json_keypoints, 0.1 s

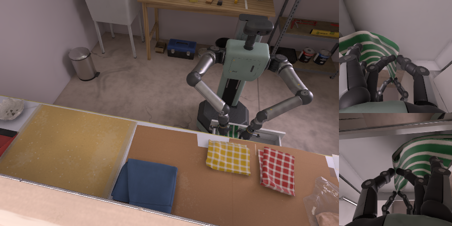R 546 -55 584, 3 21 -98, -100 1 -3, 0, tips 0 -10 143, 23 80 145, 0 8 145, -23 77 145. L 549 66 585, 2 -21 -98, 100 -1 2, 0, tips 0 11 144, 23 -78 145, 0 -7 146, -23 -78 145. Base. Camera 1448 -295 1979, -60 -12 -79, -21 98 1
{"right": {"points": [542.3, -79.4, 701.7, 556.4, -54.8, 584.7, 535.9, -54.5, 584.1], "thumb": [0.0, -9.8, 143.4], "index": [23.0, 79.8, 144.7], "middle": [0.0, 8.3, 144.6], "ring": [-23.0, 77.3, 145.2]}, "left": {"points": [546.9, 91.4, 702.6, 559.0, 65.6, 585.6, 539.0, 65.9, 585.2], "thumb": [0.0, 10.8, 144.3], "index": [23.0, -77.8, 144.9], "middle": [0.0, -6.7, 146.5], "ring": [-23.0, -77.9, 144.9]}, "base": [0.0, 0.0, 0.000]}

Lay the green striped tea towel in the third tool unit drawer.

{"right": {"points": [564.8, -79.1, 678.6, 583.7, -55.3, 562.1, 563.8, -55.0, 560.7], "thumb": [0.0, 10.0, 132.6], "index": [23.0, 80.1, 144.5], "middle": [0.0, -22.1, 125.3], "ring": [-23.0, 78.1, 144.9]}, "left": {"points": [568.1, 88.8, 680.6, 586.7, 64.3, 564.2, 566.8, 64.4, 562.7], "thumb": [0.0, -12.6, 131.9], "index": [23.0, -77.1, 144.7], "middle": [0.0, 27.3, 123.4], "ring": [-23.0, -77.6, 145.1]}, "base": [0.0, -0.1, 0.000]}
